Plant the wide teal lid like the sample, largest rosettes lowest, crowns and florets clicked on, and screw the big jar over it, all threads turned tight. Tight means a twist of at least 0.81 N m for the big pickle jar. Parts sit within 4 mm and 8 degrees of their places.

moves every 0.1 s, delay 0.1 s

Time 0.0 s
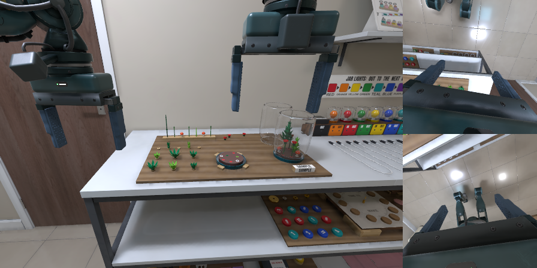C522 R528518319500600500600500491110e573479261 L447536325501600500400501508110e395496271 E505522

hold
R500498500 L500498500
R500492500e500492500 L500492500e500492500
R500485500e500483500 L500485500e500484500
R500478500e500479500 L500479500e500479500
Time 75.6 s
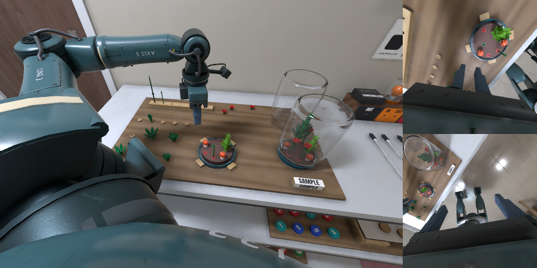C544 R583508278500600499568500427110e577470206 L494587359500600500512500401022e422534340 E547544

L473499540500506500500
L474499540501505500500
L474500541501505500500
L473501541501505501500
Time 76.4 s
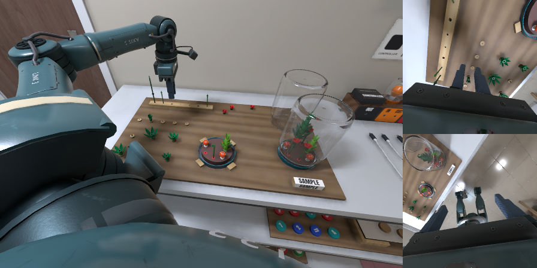C544 R583508278500600500568500427110e577470206 L468588397500600499495499400022e420536339 E547544

L474505540501505500500e516491509
L475507538501505500500
L478508534501504501500
L486509524501503501500
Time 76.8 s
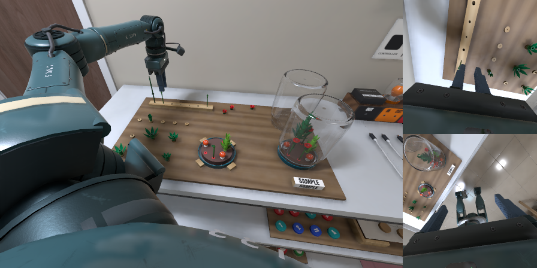C544 R583508278500600500568500427110e577470206 L458590411500600499489499401022e426533342 E547544

L493508513501502500500
L497505506
hold
hold
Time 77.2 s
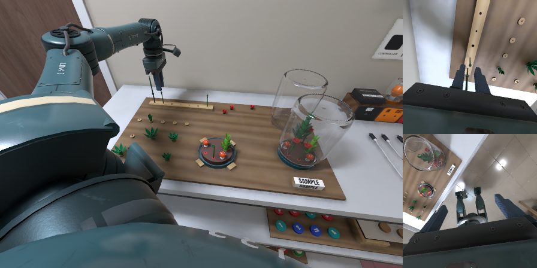C544 R583508278500600500568500427110e577470206 L455593416500600500487500401022e431533345 E547544

L501501500
L501505500
L501510500
L501513500
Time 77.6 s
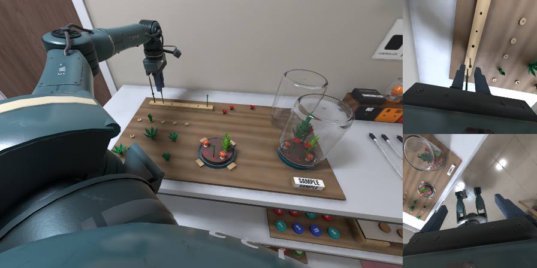C544 R583508278500600499568500427110e577470206 L455594416500600500487500401022e431533345 E547544

L500514499
L500510500
L500506500
hold
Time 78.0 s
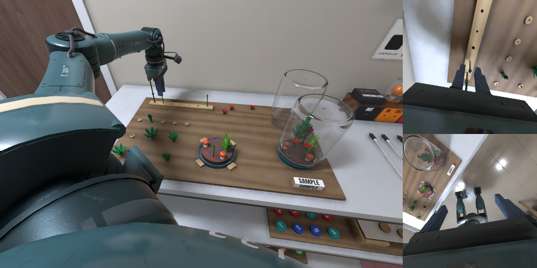C544 R583508278500600499568500427110e577470206 L456599416500600500487500401022e432535345 E547544

hold
L500500500500500500497
hold
L500500500499500500497
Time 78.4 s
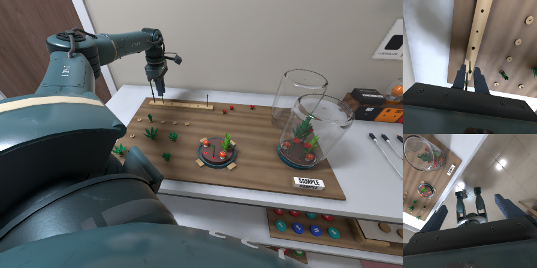C544 R583508278500600499568500427110e577470206 L456600416500600500487500401019e432535345 E547544

hold
L500500500500500500497
hold
L500500500500500500497
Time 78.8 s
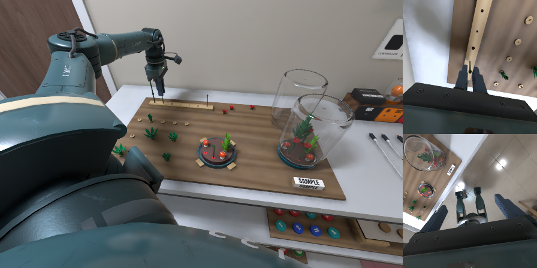C544 R583508278500600499568500427110e577470206 L455600416500600500487500401013e432535345 E547544

hold
L500500500500500500497
hold
hold
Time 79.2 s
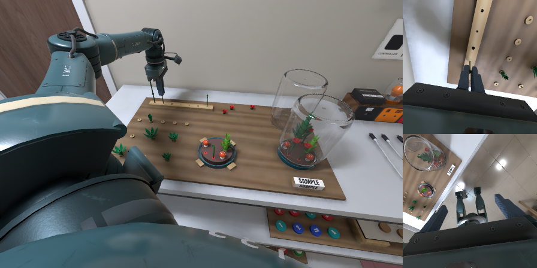C544 R583508278500600499568500427110e577470206 L455600416500600500487500401006e432535346 E547544

hold
L500498500
L500488500
L502477497500501500500
L509472486500502500500
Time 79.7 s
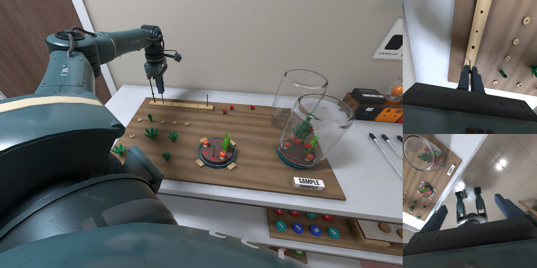C544 R583508278500600499568500427110e577470205 L456596416500600500487500401006e432534345 E547544

L516473474500503500500
L521477466500504500500
L524481462500505500500
L525484460500505500500
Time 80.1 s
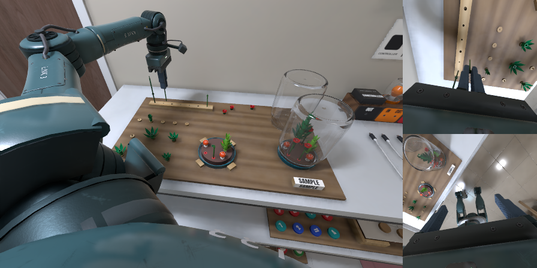C544 R583508278500600499568500427110e577470206 L463585404500600500481500402006e424533341 E547544

L525487459499504500500
L525489459499504500500
L525491459499505500500
L526493459499505500500
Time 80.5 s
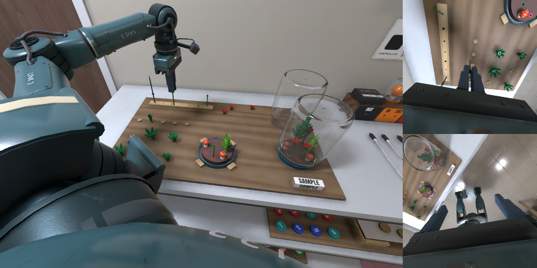C544 R583508278500600499568500427110e577470206 L476579385500600500474500404006e418535337 E547544

L526494459499504500500
L526497458499504500500
L526499458499505500500
L526502458499505500500
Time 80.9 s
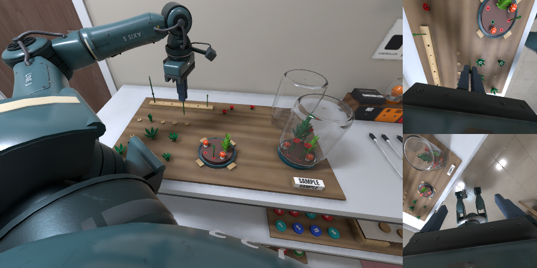C544 R583508278500600499568500427110e577470206 L486577369500600500468500405006e418535337 E547544

L526505459499505500500e510492505
L526510460499505500500e511491507
L524515462500504499500e512493507
L519523468499504499500
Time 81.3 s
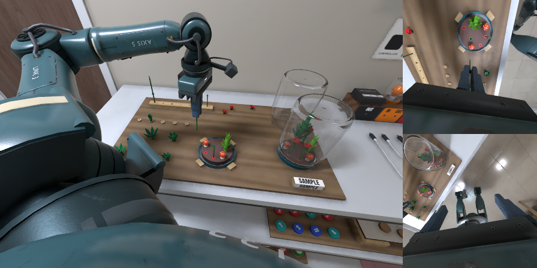C544 R583508278500600499568500427110e577470206 L497580351499600500461500408006e422532340 E547544

L514529476499504500500
L508526487499503500500
L504518495
L501508499
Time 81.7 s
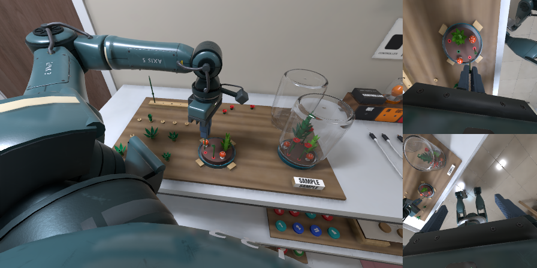C544 R583508278500600499568500427110e577470206 L502591342499600500457499410006e427531343 E547544

L500502500
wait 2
L500501501
L501502501
L501503501
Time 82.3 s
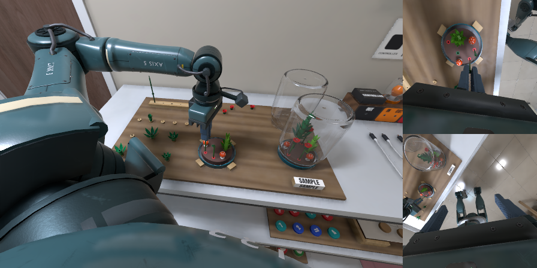C544 R583508278500600499568500427110e577470206 L503592342500600499457499410006e427532343 E547544

L501504501
L500505500
L500506500
L500506500
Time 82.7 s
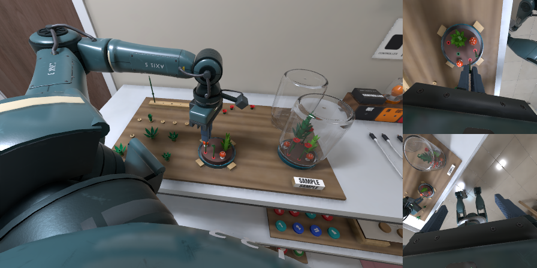C544 R583508278500600499568500427110e577470206 L503594343500600499457499410006e428532343 E547544

L500505500
L500505500
L500506500
L500506500
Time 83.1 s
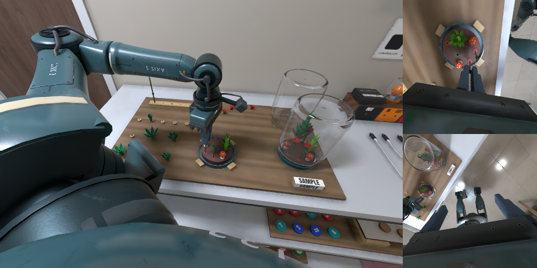C544 R583508278500600499568500427110e577470206 L503596343500600499457499410006e428533343 E547544

L500505500
L500505500
L500505500
L500500500
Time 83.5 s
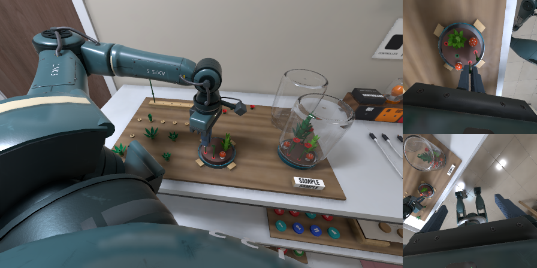C544 R583508278500600500568500427110e577470206 L503599343500600500457500410006e428533344 E547544

hold
hold
hold
hold
hold
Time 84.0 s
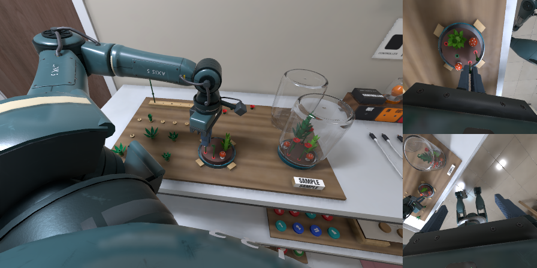C544 R583508278500600499568500427110e577470206 L503599343500600500457499410006e428533344 E547544

L500500500500500500511
hold
hold
hold
L500499500
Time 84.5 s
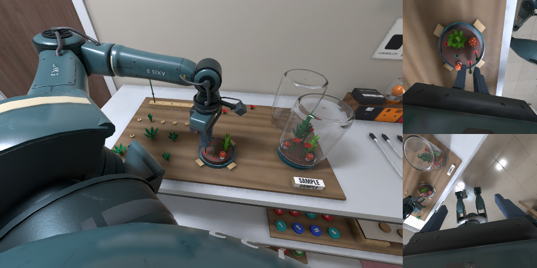C544 R583508278500600499568500427110e577470206 L503599343500600500457499410017e428533344 E547544

L500490500
L500480503500501500505
L500477517500503500500
L501479534500505500500
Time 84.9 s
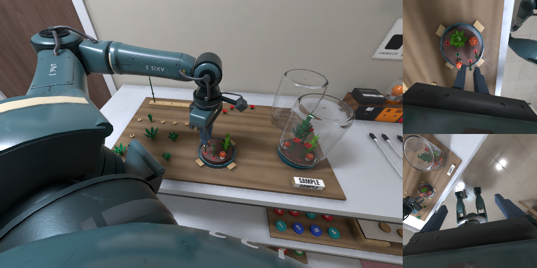C544 R583508278500600499568500427110e577470206 L503593344500600500455500411022e428532343 E547544

L502484546500506500500
L503490550500506500500
L502495551501507500500
L502498551501507500500
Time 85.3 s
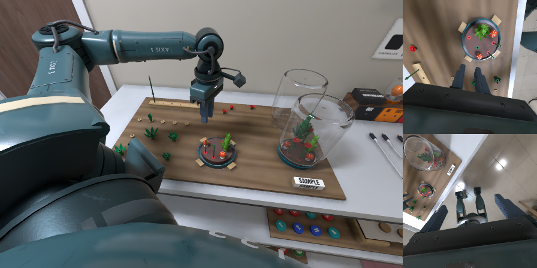C544 R583508278500600499568500427110e577470206 L504587361500600499449499414022e430531344 E547544

L502500552501506500500e521493508
L503502552501507500500
L502503553501507500500
L502505552501506500500
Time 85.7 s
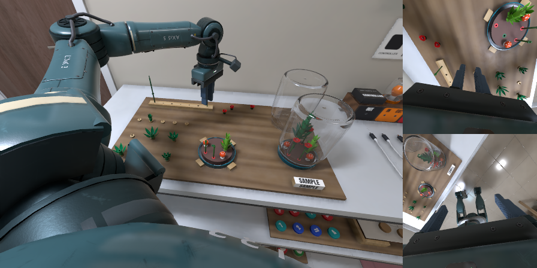C544 R583508278500600500568500427110e577470206 L504587387500600499439499421022e441528348 E547544

L502508549501506500500
L502511545501506500500
L502512533501505500500
L502511519501503500500
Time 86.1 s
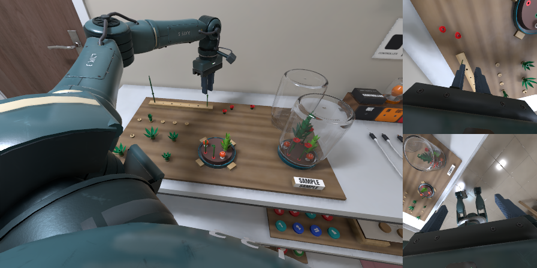C544 R583508278500600500568500427110e577470206 L505590405500600499433500426022e453529351 E547544

L501507508
hold
hold
L500505499
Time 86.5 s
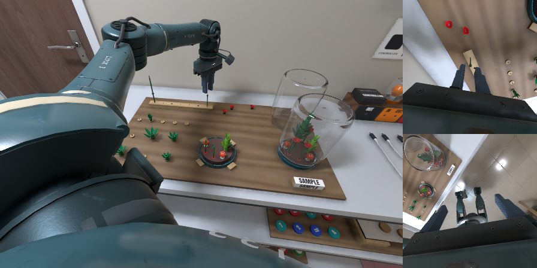C544 R583508278500600500568500427110e577470206 L505593410500600500431500428022e458531352 E547544

L500510499
L500514499
L500515500
L500511500
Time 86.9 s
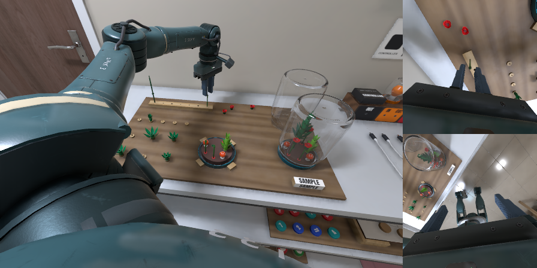C544 R583508278500600499568500427110e577470206 L505596409500600500431500428022e457533352 E547544

L501505500
L501502500
hold
hold
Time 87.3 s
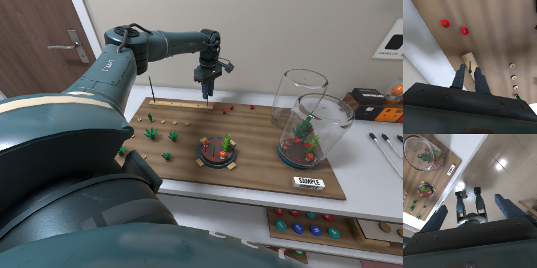C544 R583508278500600499568500427110e577470206 L506600409500600500431500428022e458534352 E547544

L500499500500501500497
hold
L500500500500500500497
hold
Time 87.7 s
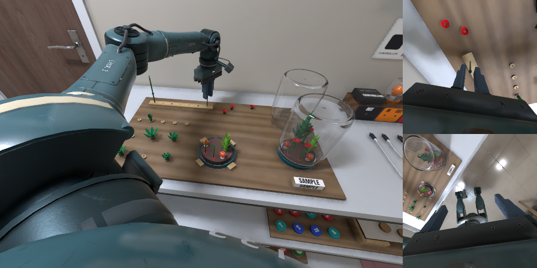C544 R583508278500600499568500427110e577470206 L506599409500600500430500428019e458534352 E547544

L500500500500500500497
hold
L500500500500500500497
hold
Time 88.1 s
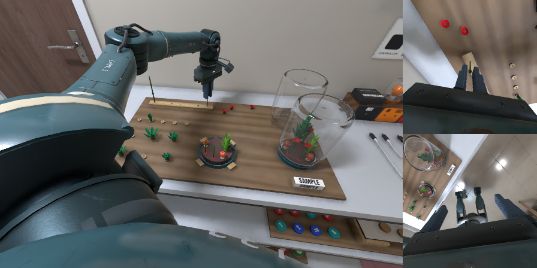C544 R583508278500600499568500427110e577470206 L506599409500600500430500428013e458534352 E547544

L500500500500500500497
hold
hold
L500500500500500500497
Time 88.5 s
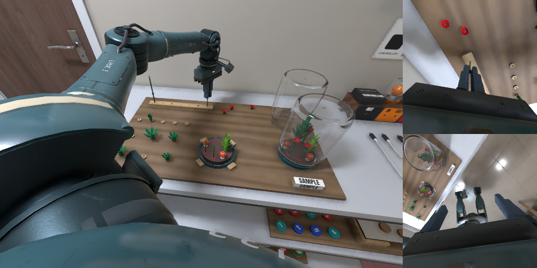C544 R583508278500600499568500427110e577470206 L506600409500600500430500428006e458534352 E547544

L500498500
L500488499
L500478496500500500507
L504477480500503501500
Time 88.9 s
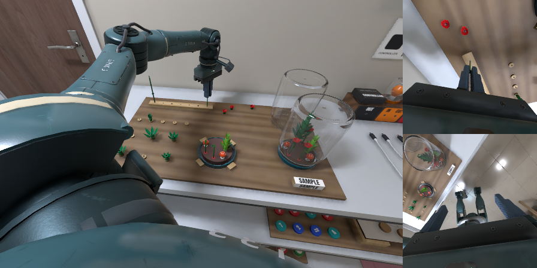C544 R583508278500600499568500427110e577470206 L506597409500600500430500428005e457533352 E547544

L508481463500506501500
L510487453500508500500e475489495
L511492450499508499500
L511496449499508500500
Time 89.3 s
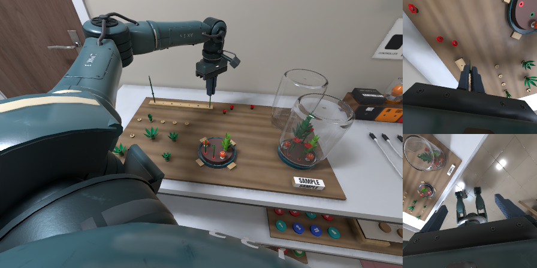C544 R583508278500600499568500427110e577470206 L509589396500600501425500434006e449528350 E547544

L511498449499508500500
L511500449499508500500
L511502449499508500500
L511505452499507500500
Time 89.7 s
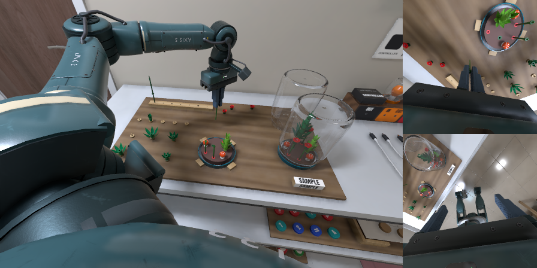C544 R583508278500600499568500427110e577470206 L514588371500600501417500445006e442528348 E547544

L510508458499506500500
L507510470499505500500
L504510483499504500500
L501507493
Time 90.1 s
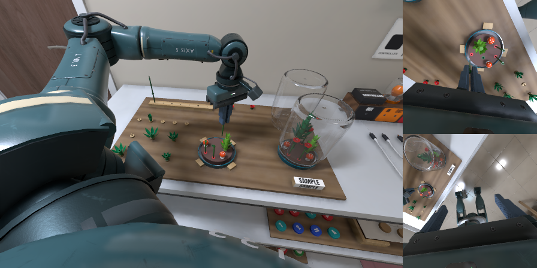C544 R583508278500600499568500427110e577470206 L518590356500600500413500452006e443528349 E547544

hold
hold
hold
L501500500
L502501499
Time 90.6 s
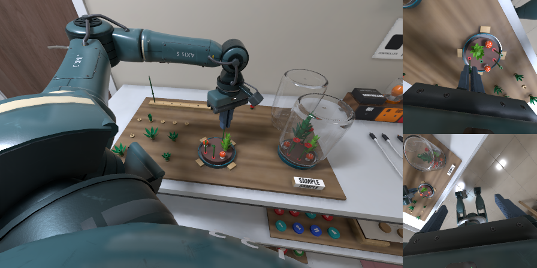C544 R583508278500600499568500427110e577470206 L518592354500600500412500453006e443529349 E547544

L502503499
L501505499e502496500
L500505500e502497500
L500505500
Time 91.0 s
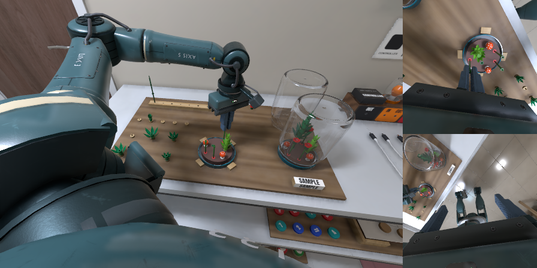C544 R583508278500600499568500427110e577470206 L519594354500600500412500453006e444528349 E547544

L500506500
L500506500
L500505500
L500505500
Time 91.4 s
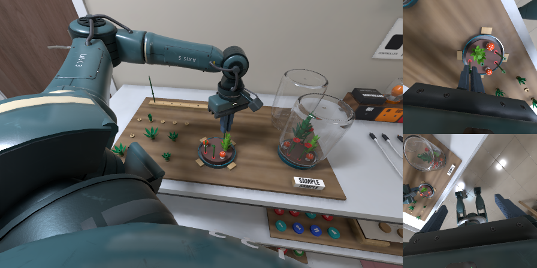C544 R583508278500600499568500427110e577470206 L519596354500600500412500453006e444529349 E547544

L500506500
L500506500
L500505500
L500500500
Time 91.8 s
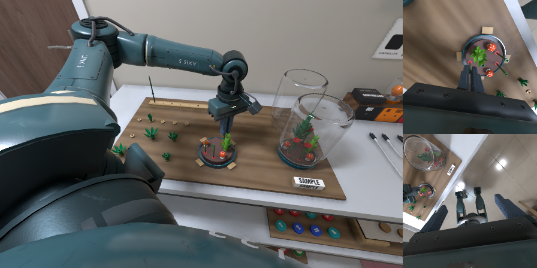C544 R583508278500600499568500427110e577470206 L519598354500600500412500453006e445530349 E547544

hold
hold
hold
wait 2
L500500500500500500511
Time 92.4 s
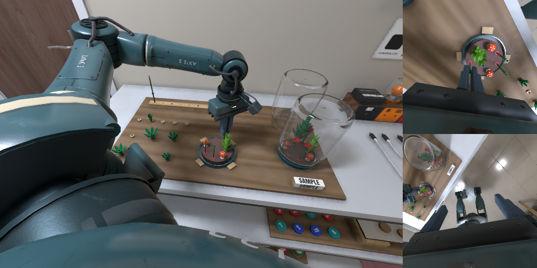C544 R583508278500600499568500427110e577470206 L519598354500600500412500453006e445530349 E547544

hold
hold
hold
hold
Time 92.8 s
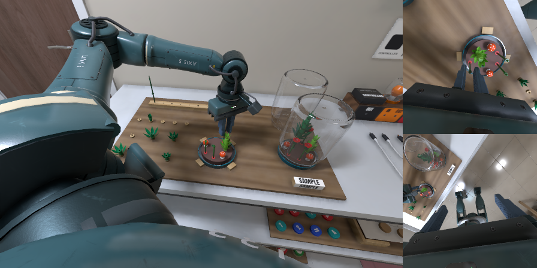C544 R583508278500600499568500427110e577470206 L519598354500600500412500453017e444530349 E547544

L500493500
L500483501500500500512
L503480511502500501500
L507484528503500502500
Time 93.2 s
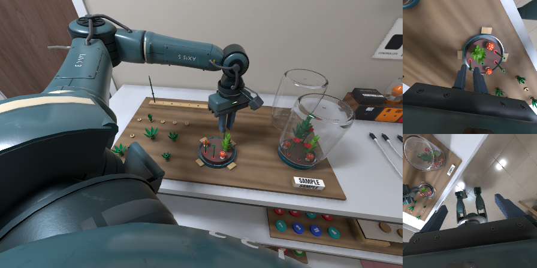C544 R583508278500600499568500427110e577470206 L519594355500600500412500453021e444529349 E547544

L511492539504500502500
L512501544505500502500
L511507545506500503500
L511510545506500503500
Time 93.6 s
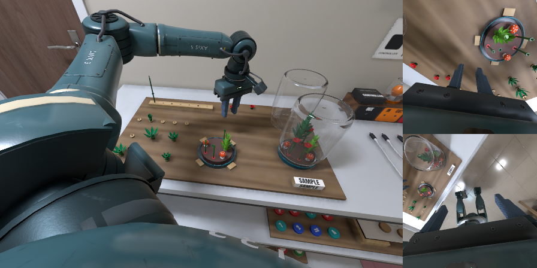C544 R583508278500600499568500427110e577470206 L523591372497600506412500453029e451527350 E547544

L512512544505500503500e528501502
L512514544505500502500e532502502
L512515544506500502500
L511517543506500503500
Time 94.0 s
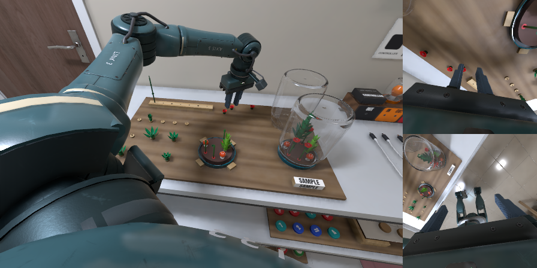C544 R583508278500600500568500427110e577470206 L529598393492599514412500453029e467529352 E547544

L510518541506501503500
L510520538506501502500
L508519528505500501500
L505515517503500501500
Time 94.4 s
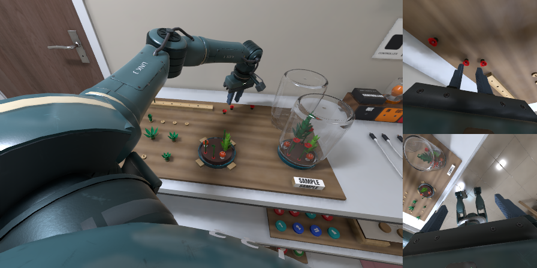C544 R583508278500600499568500427110e577470206 L532605408488597521412500453029e479534351 E547544

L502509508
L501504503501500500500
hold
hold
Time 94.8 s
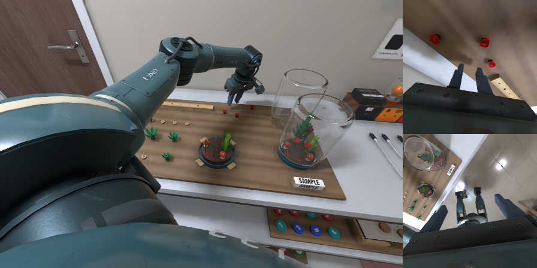C544 R583508278500600499568500427110e577470206 L533608411488597522412500453029e485538349 E547544

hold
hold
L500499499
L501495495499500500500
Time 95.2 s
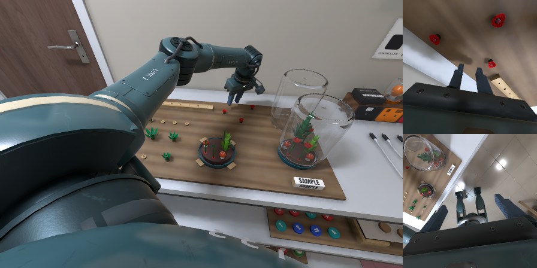C544 R583508278500600499568500427110e577470206 L533608411488597523412500453029e485538349 E547544

L503490489497500499500
L507489475493500496500
L510493461490500494500
L511500457488500494500
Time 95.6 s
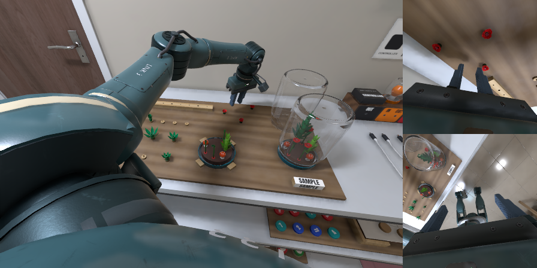C544 R583508278500600499568500427110e577470206 L536604403492598516412500453029e482536350 E547544

L511507460488500495500
L508511473491500496500
L504511486495500497500
L501507495
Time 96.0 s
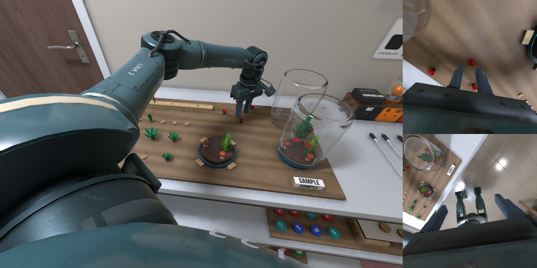C544 R583508278500600499568500427110e577470206 L539607388499600502412500453029e476536351 E547544

L500503498499500499500
hold
L500500500
hold
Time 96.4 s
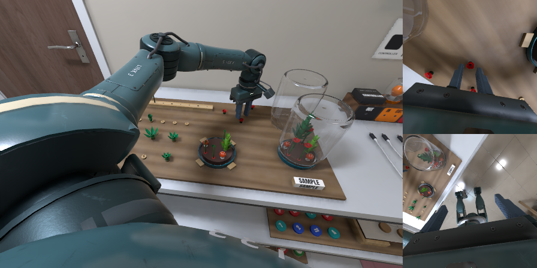C544 R583508278500600499568500427110e577470206 L540609388500600500412500453029e475537351 E547544

L500504499
L500509497
L500512498
L500512499
L500508500
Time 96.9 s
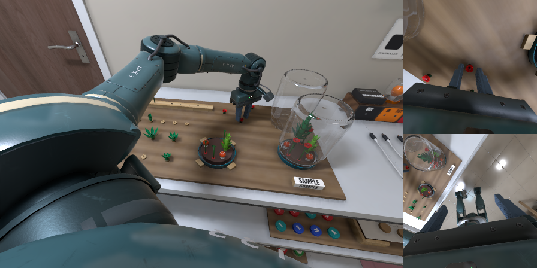C544 R583508278500600499568500427110e577470206 L540612387500600500412500453029e475538351 E547544

L500504500
L500502500
hold
hold
